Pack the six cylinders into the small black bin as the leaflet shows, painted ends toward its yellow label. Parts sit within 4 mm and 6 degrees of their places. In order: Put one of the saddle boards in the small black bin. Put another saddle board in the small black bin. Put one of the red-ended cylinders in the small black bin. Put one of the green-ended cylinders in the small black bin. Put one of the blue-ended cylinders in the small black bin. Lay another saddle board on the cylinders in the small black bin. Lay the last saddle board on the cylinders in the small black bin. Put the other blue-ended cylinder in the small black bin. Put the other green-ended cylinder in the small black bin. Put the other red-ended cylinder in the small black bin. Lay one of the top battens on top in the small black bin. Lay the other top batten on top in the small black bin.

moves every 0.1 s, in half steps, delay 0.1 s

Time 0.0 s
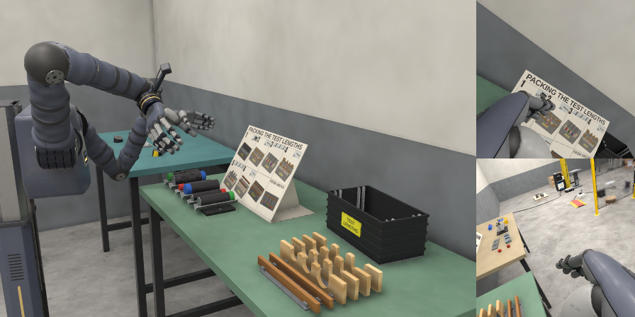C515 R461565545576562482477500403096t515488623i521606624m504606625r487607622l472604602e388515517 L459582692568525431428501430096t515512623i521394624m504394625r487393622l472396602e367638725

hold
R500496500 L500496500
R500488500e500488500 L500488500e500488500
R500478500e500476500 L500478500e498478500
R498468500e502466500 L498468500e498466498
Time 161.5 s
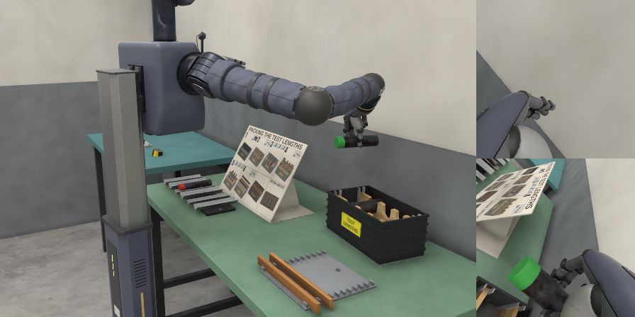C515 R590586610519598509473497596030t515524624i524569626m505570626r490543556l478542551e538541525 L498532751596524484483501401096t515512623i521394624m504394625r487393622l472396602e404588723

R533574407496492499500e489502488
R528576416496492499500e495510497
R519572438498494498500
R508562463498496498500
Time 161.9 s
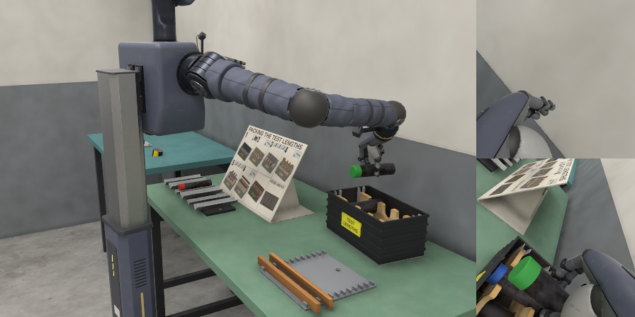C515 R598604590518598507467499594030t515524624i524568626m505570626r490543556l478542551e536542523 L498532751596524484483501401096t515512623i521394624m504394625r487393622l472396602e404589723

R501540485
R497518497t501533487
R494502501
hold
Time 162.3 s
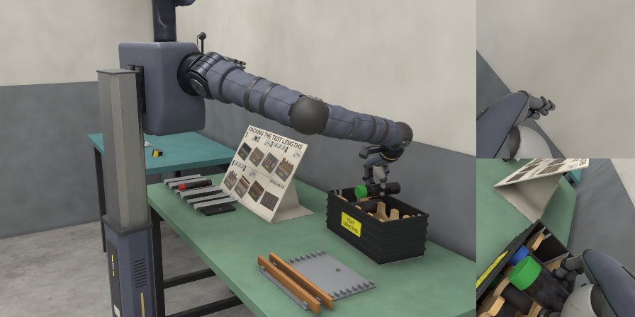C515 R600616585519598507465500594030t515524624i524569626m505570626r490543556l478542551e536547524 L498532751596525484483501401096t515512623i521394624m504394625r487393622l472396602e404589723

hold
hold
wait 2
R497488503
R497488505
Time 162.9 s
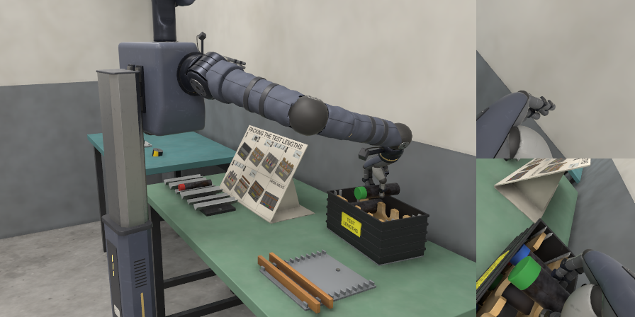C515 R600616585519598507466500594030t515524624i524569626m505570626r490543556l478542551e536547524 L498532751596524484483501401096t515512623i521394624m504394625r487393622l472396602e404589723

hold
hold
hold
R496496499502498498500
R495504497
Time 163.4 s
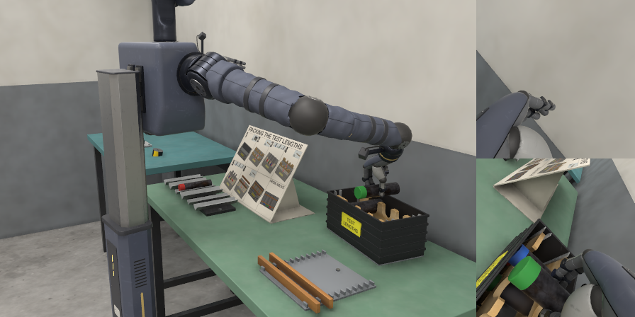C515 R600616585519598507466500594030t515524624i524569626m505570626r490543556l478542551e536547524 L498532751596524484483501401096t515512623i521394624m504394625r487393622l472396602e404589723

R495516497500498498500
R496528499
R496544499
R498550498
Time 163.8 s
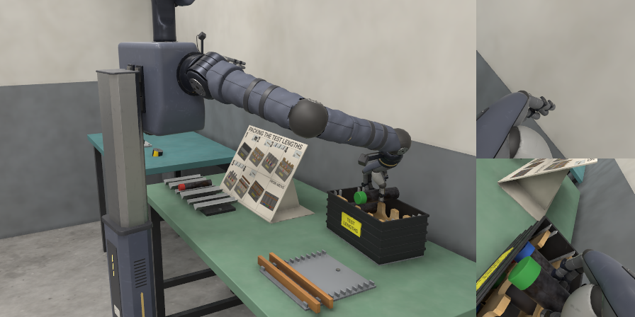C515 R600621585520598507464500593030t515524624i524569626m505570626r490543556l478542551e536549525 L498532751596524484483501401096t515512623i521394624m504394625r487393622l472396602e404589723

R496546501t501532488i498484495m500485494
R496536501
R496520499
R498508498
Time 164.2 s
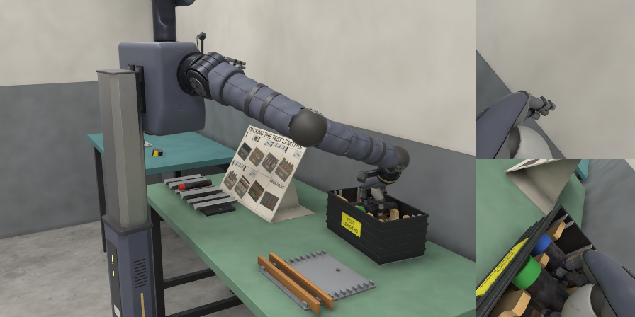C515 R600633585520598507464500593030t515524624i524569626m506570626r490543556l478542551e537556529 L498532751596525484483501401096t515512623i521394624m504394625r487393622l472396602e404589723

hold
hold
hold
R498496500t500517496i499492498m500492498
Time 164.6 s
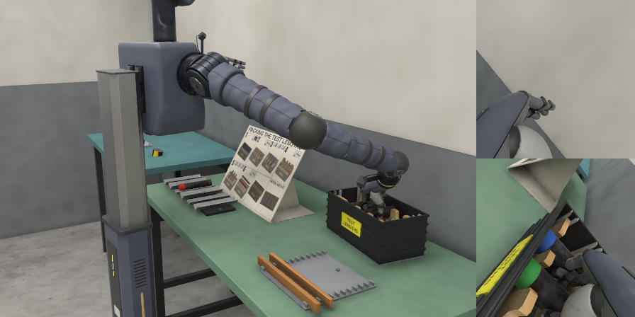C515 R600635585520598507464500593030t515525624i524569626m506570626r490543556l478542551e537557530 L498532751596524484483501401096t515512623i521394624m504394625r487393622l472396602e404589723

R498494500t499500500i500499500m500499500
R496492499t500498500i500501500m500501500
Rt500498500i500502500m500503500
Rt500497499i500503499m500503499
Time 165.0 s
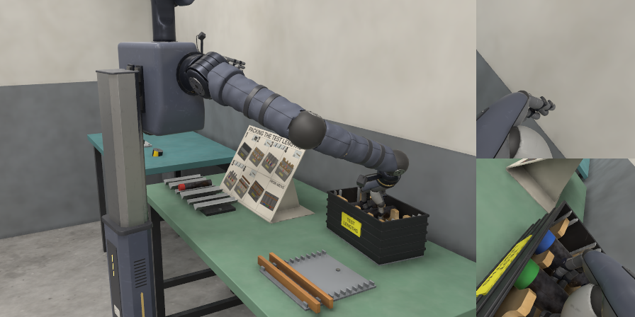C515 R600634585520598507464500593035t515522624i524572626m506572626r490543556l478542551e537557530 L498532751596524484483501401096t515512623i521394624m504394625r487393622l472396602e404589723

Rt500493499i500506499m500507499r500499502l500499501
Rt500494500i499506499m500505499r501496503l501497503
Rt500497501i500503500m500502500r500499505l500499504
Rr500499504l500499503
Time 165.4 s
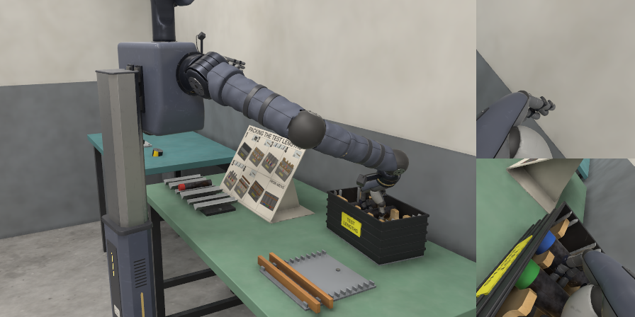C515 R600634585520598507464500593046t515516624i524578625m506577625r490541558l478540553e537557530 L498532751596524484483501401096t515512623i521394624m504394625r487393622l472396602e404589723

R498498502t500501500i500499500r500500507l500501504
R498486502r500499505l501499504
R500468500r500500504l501499504
R502438500e498462480
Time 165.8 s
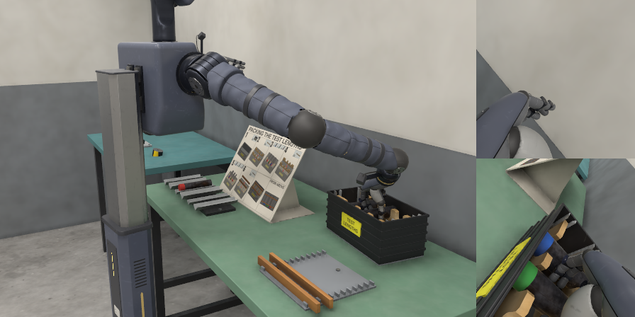C515 R600632585520598507464500593045t515516624i524577625m506577625r490540565l478539558e536556529 L498532751596524484483501401096t515512623i521394624m504394625r487393622l472396602e404589723

R500412500t500503500i500497500m500498500r500500501e498448474
R500392500t500505500i500498500m500497499
R498384498t500502500i500498500m500498500
R500378500t500506499i500497500m500497499r500500499
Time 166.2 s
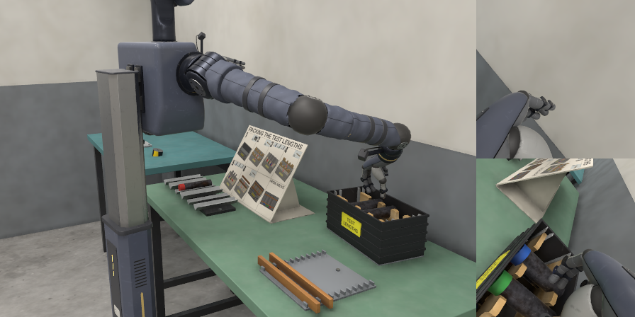C515 R600613585520598507464501593040t515519624i524575625m506575625r490540566l479539559e536547524 L498532751596524484483501401096t515512623i521394624m504394625r487393622l472396602e404589723

R500378500t500499500i500499500m500500501r499500500
R500380500t500499500r500500501
R498384502m500501500r500500501
R491400514502500500500
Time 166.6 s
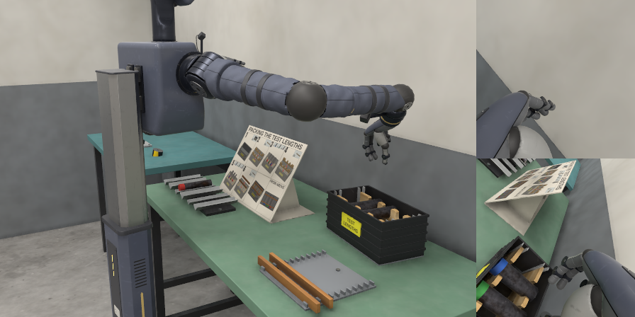C515 R599587585520598507464501593039t515520624i524574625m506575626r490540566l479539559e535538520 L498532751596524484483501401096t515512623i521394624m504394625r487393622l472396602e404589723

R480420529504500499500
R461450556508498498500
R446476578509498496500
R433494593509498496500
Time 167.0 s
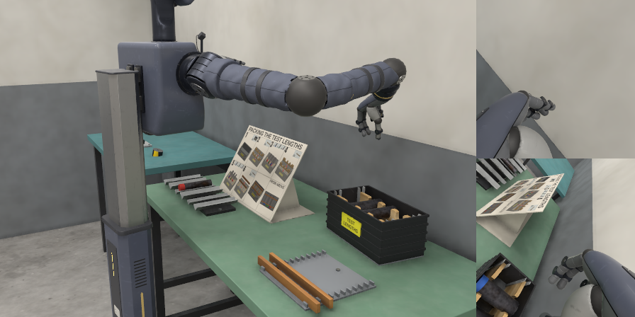C515 R593572594522597511463498593040t515519624i524574625m506574625r490540567l479539559e534535519 L498532751596524484483501401096t515512623i521394624m504394625r487393622l472396602e404589723

R426498598511498495500
R424500599513496495500e502500502
R422500599515496495500e508508510
R421500597515498495500e511518514
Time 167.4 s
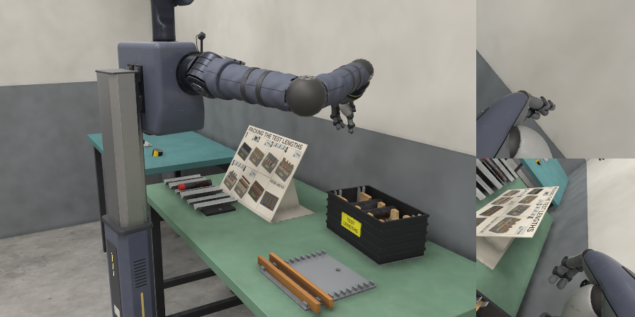C515 R576571618526594520461491592040t515519624i524574625m506574625r490540567l479539559e535535520 L498532751596524484483501401096t515512623i521394624m504394625r487393622l472396602e404588723

R418502594513498495500e518526525
R418500592511496495500e524530534
R416500590509496496500
R415500589508498498500
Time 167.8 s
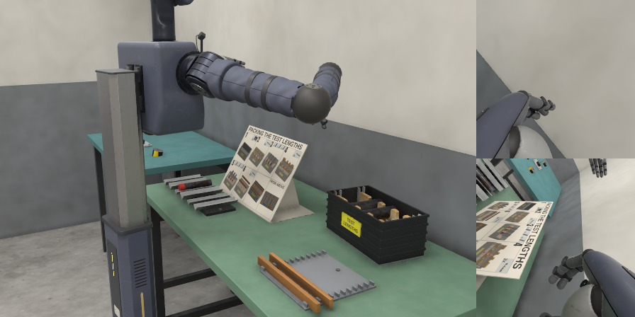C515 R560572636528592527459486590040t515519624i524574625m506574625r490540567l479539559e538540525 L498532751596524484483501401096t515512623i521394624m504394625r487393622l472396602e404588723

R413500587506498501500
R410500582504496501500
R407498578504496501500
R404498577
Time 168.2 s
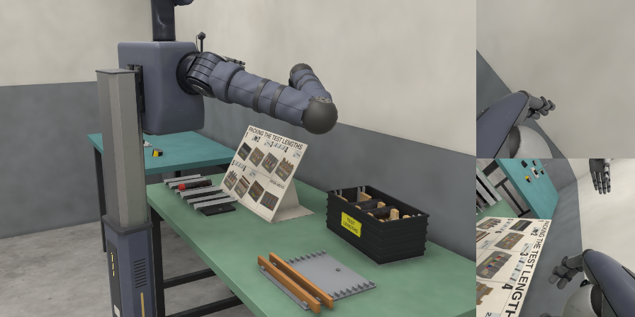C515 R541572654528591531457482589040t515519624i524574625m506574625r490540567l479539559e546550540 L498532751596524484483501401096t515512623i521394624m504394625r487393622l472396602e404588723

R402500573502498502500
R401504569502496502500
R398510566502496502500
R395524562500498502500
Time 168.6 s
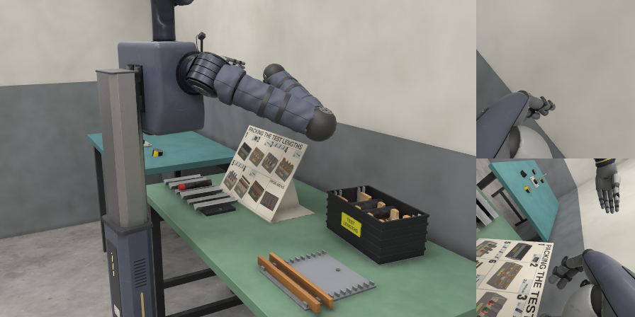C515 R517573671526591534456480587040t515519624i524574625m506574625r490540567l479539559e550562569 L498532751596524484483501401096t515512623i521394624m504394625r487393622l472396602e404588723

R397544560499498504500
R400562555497498507500
R402574548497496507500
R404578546495496507500
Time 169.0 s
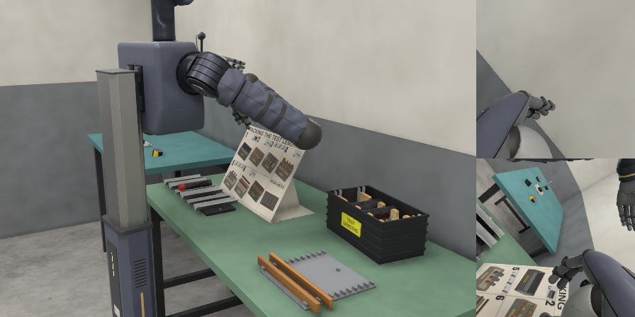C515 R495585683522592532455480587040t515519624i524574625m506574625r490540567l479539559e542575589 L498532751596524484483501401096t515512623i521394624m504394625r487393622l472396602e404588723

R403578544495498507500
R403578542495498507500
R401578543495498507500
R400578541495498507500e431542548
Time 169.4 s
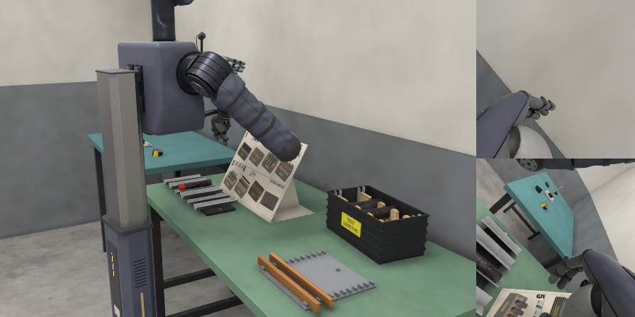C515 R477600692517594529455482587040t515519624i524574625m506574625r490540567l479539559e531584599 L498532751596524484483501401096t515512623i521394624m504394625r487393622l472396602e404588723

R402578538495498507500
R408582537495498507500
R417586533495498507500
R439582522
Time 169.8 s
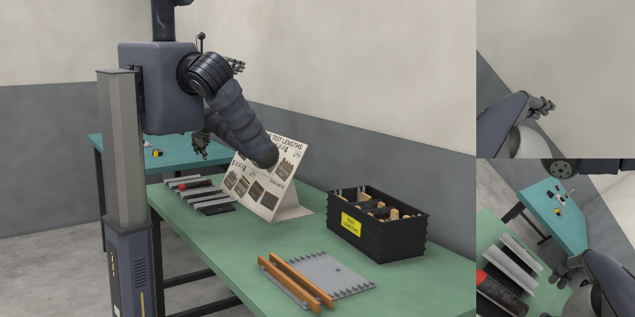C515 R454620701512596525454483587040t515519624i524574625m506575625r490540567l479539559e512594610 L497532751596524484483501401096t515512623i521394624m504394625r487393622l472396602e404589723

R464572512498498502500
R487552505
R500530500
R502514498
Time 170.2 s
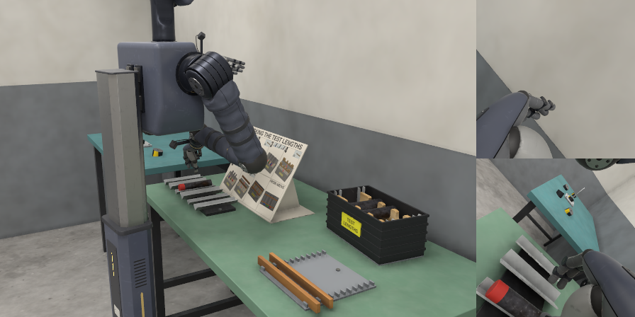C515 R449631703511597524454483587040t515519624i524574625m506574625r490540567l479539559e507597609 L497532751596524484483501401096t515512623i521394624m504394625r487393622l472396602e404589723

R502504500
hold
hold
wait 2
R502502498
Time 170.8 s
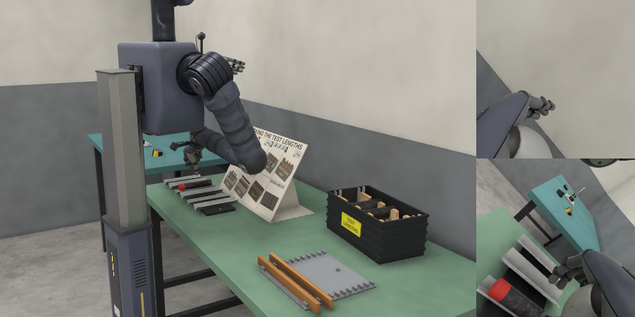C515 R449632703510597524454483587040t515519624i524574625m506574625r490540567l479539559e506597609 L497532751596524484483501401096t515512623i521394624m504394625r487393622l472396602e404589723

R503502497
R502502500
hold
hold
R502508502
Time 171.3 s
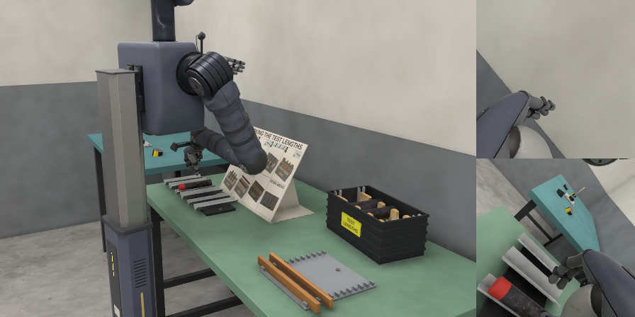C515 R449632703510597524454483587040t515519624i524574625m506574625r490540567l479539559e507597608 L497532751596524484483501401096t515512623i521394624m504394625r487393622l472396602e404589723

R505518505502502500500
R505536503
R502550500
R500556498
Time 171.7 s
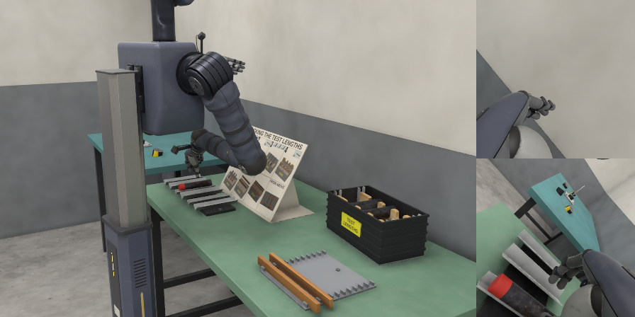C515 R450636703511596525455483587040t515519624i524574625m506575625r490540567l479539559e506598607 L498532751596524484483501401096t515512623i521394624m504394625r487393622l472396602e404589723

R500554500
R500540500
R500524500
R500512500
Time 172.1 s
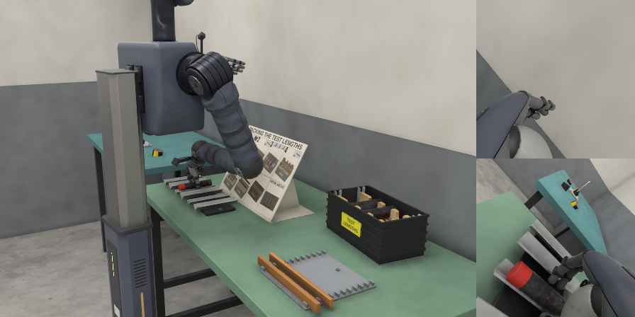C515 R450647703511596525455483587040t515519624i524574625m506574625r490540567l479539559e503600605 L497532751596524484483501401096t515512623i521394624m504394625r487393622l472396602e404589723

hold
hold
Rt500504500i500496500m500496500
Rt500512500i500488500m500489500
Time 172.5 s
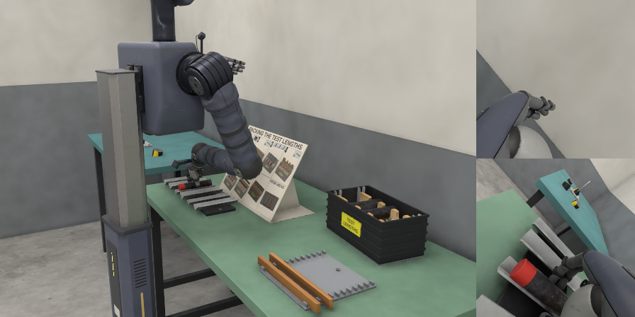C515 R450649703511596525455483587040t515519624i524574625m506574625r490540567l479539559e502600605 L497532751596524484483501401096t515512623i521394624m504394625r487393622l472396602e404589723

Rm500489500
Rt500511500i500492500m500492500
Rt501504499i499497499m500498499r500500499
Rt502517494i498492497m500493496r500500497l500501498
Rt503528489i498486495m499487494l501500497
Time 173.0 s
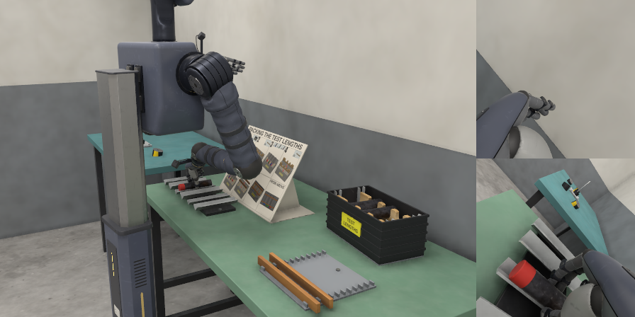C515 R450648704511596525455482587026t515527625i524567626m506568626r490540566l479539559e502600605 L497532751596524484483501401096t515512623i521394624m504394625r487393622l472396602e404589723

Rt503529488i498483494m499485493r500500497l501501497
Rt503529488i498481494m499483493r500500497l501501498
Rr500500497l501500498
Rr500500497l500500498
Rr500500497l500500498
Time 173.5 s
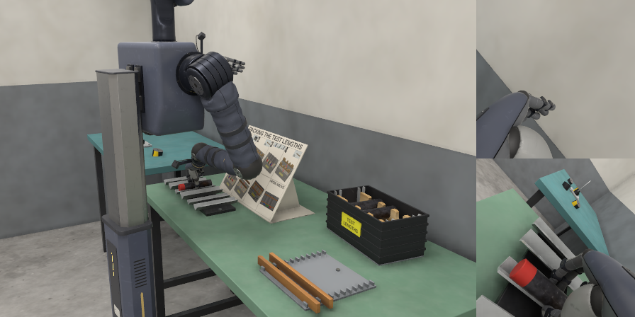C515 R450649704511596525455483587023t515529624i524567625m506568625r490540561l479540555e502600605 L497532751596524484483501401096t515512623i521394624m504394625r487393622l472396602e404589723

hold
R500496498r500501497l500501498
R500486498e509494504
R500472498
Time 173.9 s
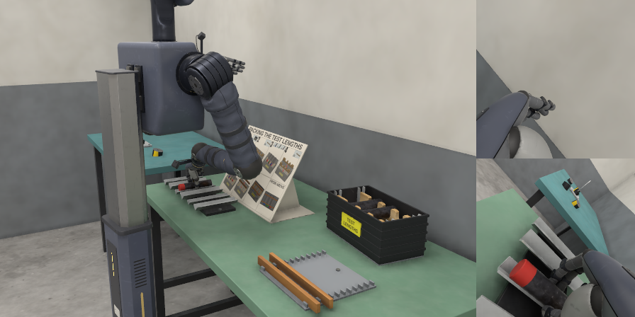C515 R450649703511596525455483587023t515529624i524567626m506568625r490541558l479540553e502600605 L497532751596524484483501401096t515512623i521394624m504394625r487393622l472396602e404589723

R500444500r500501498l500501499
R498418500
R498396500
R498390500t503531488i497484495m500485495r499502499l500500499
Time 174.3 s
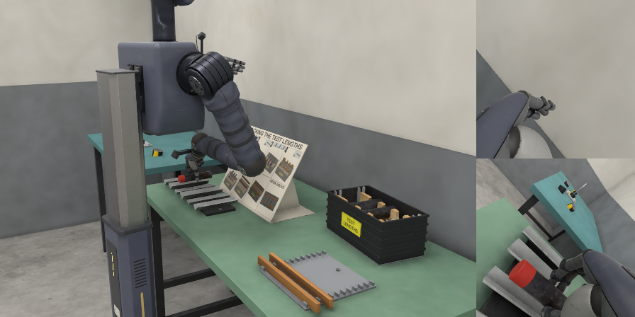C515 R450637703511596525455483587024t515528624i524566625m506567625r490542556l478542551e505598607 L498532751596524484483501401096t515512623i521394624m504394625r487393622l472396602e404588723

R498390500e524472534
R500394500e539454549
R500394498e550438559
R500394498e546430561
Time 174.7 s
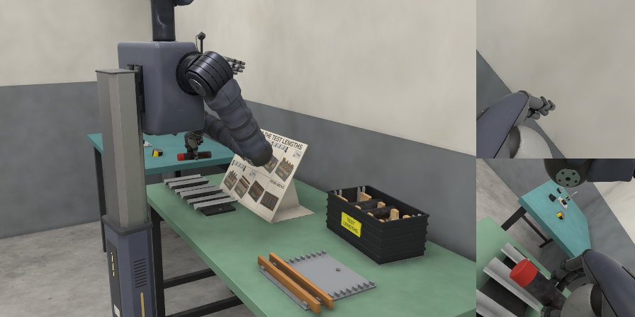C515 R450612703511596525455482587024t516528624i523566626m507566626r490543556l478542551e514589617 L497532751596524484483501401096t515512623i521394624m504394625r487393622l472396602e404589723

R498394498e547418563
R498394500e549398565
R498394500e551382562
R502396498e538392549
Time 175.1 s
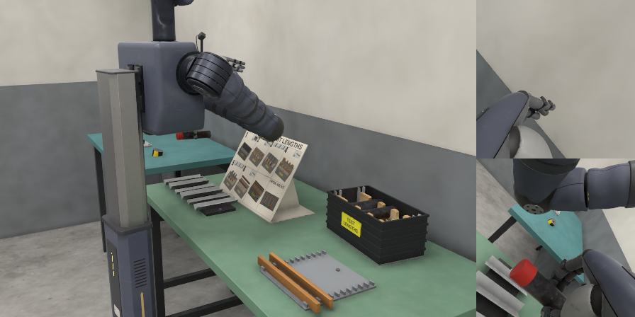C515 R450593703511596525454482587024t516527624i523566626m507566626r490543556l478542551e521574627 L498532751596524484483501401096t515512623i521394624m504394625r487393622l472396602e404588723

R514406491e528422526
R531418485e529452502
R559440472e547470471
R585462461498502498500e562480445
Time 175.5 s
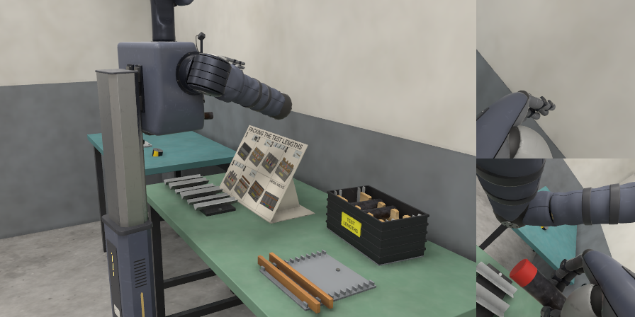C515 R454575701511596525454482587024t516528624i523566626m507566626r490543556l478542551e528557633 L497532751596524484483500401096t515512623i521394624m504394625r487393622l472396602e404589723

R604482450e572492418
R611492447498502498500e572494402
R613496444496502499500t501531488m499485493e566490393
R610496443496502499500e557490387
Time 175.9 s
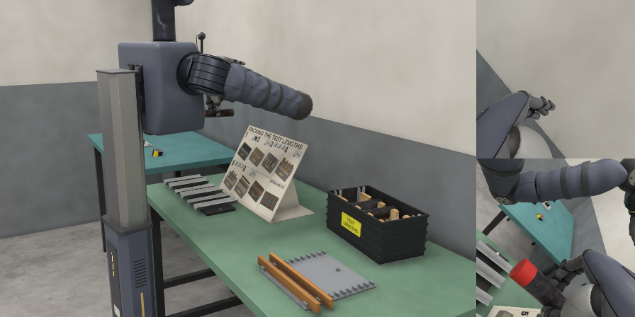C515 R477572691512597523456484588024t516527624i523566626m507566626r490543556l478542551e542555617 L498532751596524484483501401096t515512623i521394624m504394625r487393622l472396602e404589723

R608496443498502498500e547488381
R608496441498502498500e537486379
R607496439496502499500e526482379
R605496436496502499500e516480380
